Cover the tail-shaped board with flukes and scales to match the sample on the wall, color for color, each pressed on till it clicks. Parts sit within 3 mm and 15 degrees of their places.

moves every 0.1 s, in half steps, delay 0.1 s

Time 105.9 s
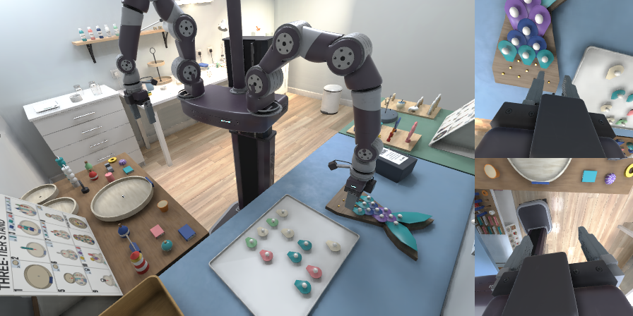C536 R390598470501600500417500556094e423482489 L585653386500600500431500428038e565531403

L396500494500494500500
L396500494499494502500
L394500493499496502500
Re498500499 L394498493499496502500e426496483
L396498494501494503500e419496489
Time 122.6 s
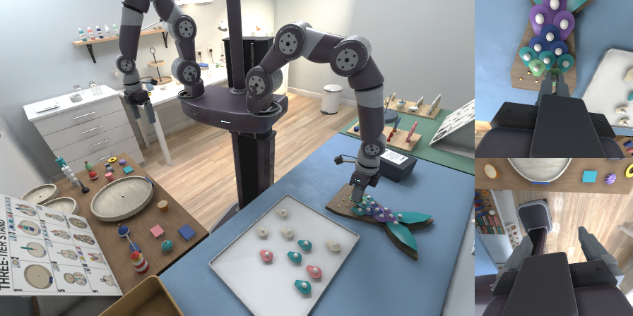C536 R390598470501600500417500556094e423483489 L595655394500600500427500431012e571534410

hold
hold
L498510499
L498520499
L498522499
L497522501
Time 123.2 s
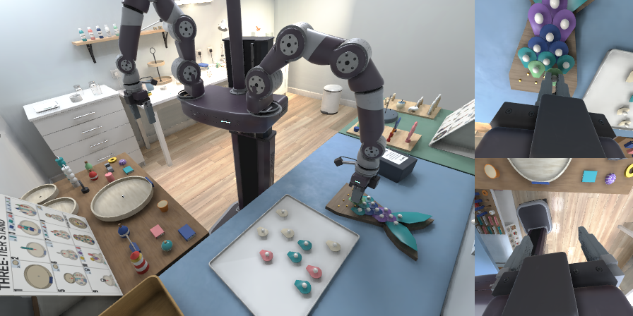C536 R390598470501600500417501556094e423483489 L595657394500600500427500431012e571536409

L499518502
L497514501
L497514501
L499518502
L499518502
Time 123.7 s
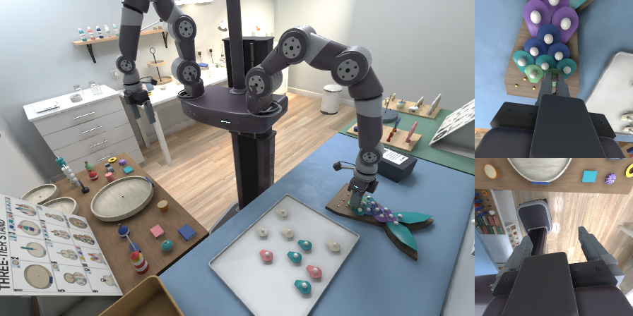C536 R390598470501600500417501556094e423482489 L595662394500600500427500431012e572541409

L499522502
hold
hold
hold
L497518503
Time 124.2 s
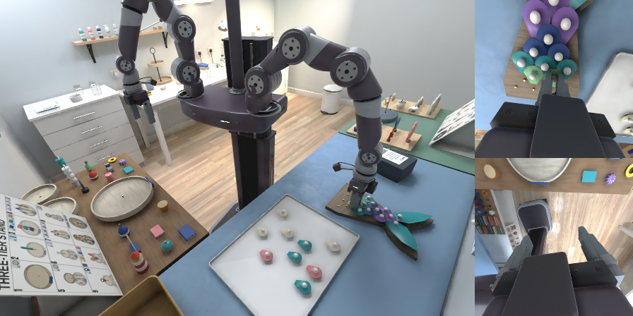C536 R390598471501600500417501556094e423483489 L595662394501600499427500431012e573542409

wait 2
L499510504
L499502504501500503512
L497500503
L499496502
L499480502
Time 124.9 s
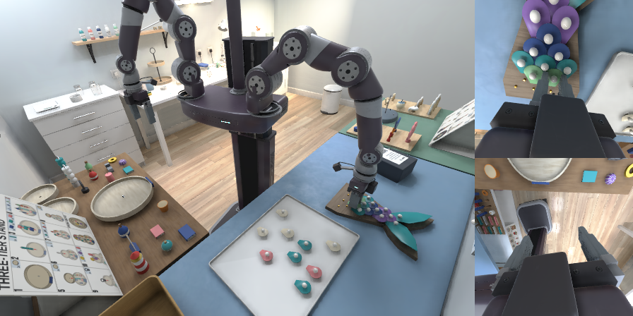C536 R390598470501600501417500556094e423483489 L595662394500600500427500431024e572541409

L496462499
L477454486500498500500
L455458470500496500514
L435474456
L421488445500496500500
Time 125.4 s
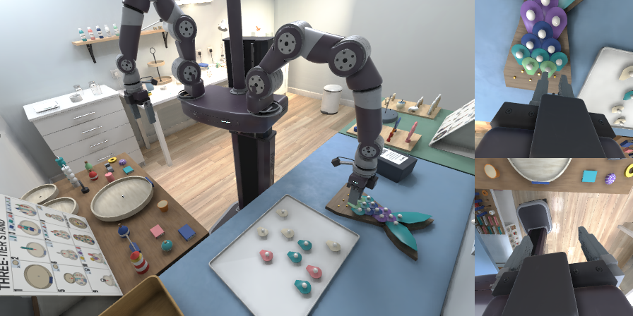C536 R390598470501600500417500556094e423483489 L591654391500600500428500430026e568533407

L418494442499496502500
L416498444
L416498444499498502500
L414500443499496502500
L415500441
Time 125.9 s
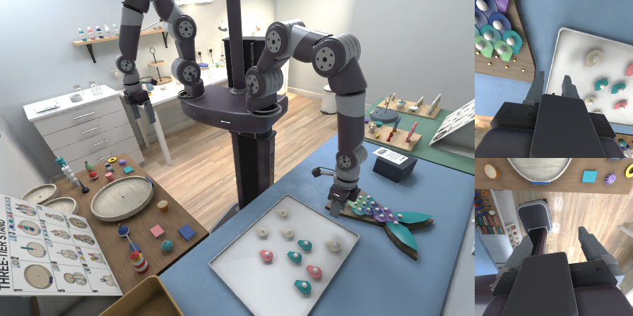C536 R390598470501600501417500556094e423482489 L569652376501600500430501428038e554530395

L416500442499496502500
L423500448
L431502455497498501500
L443506463497498501500
L455510470499496502500
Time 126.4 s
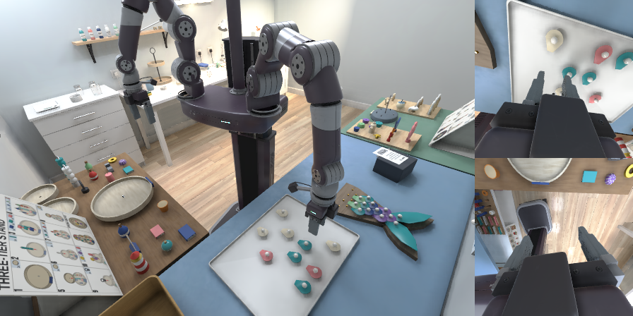C536 R390598470501600501417500556094e423482489 L548653362501600501432501426038e539531386

L471512479
L484514490
L494508498497500501500
hold
hold
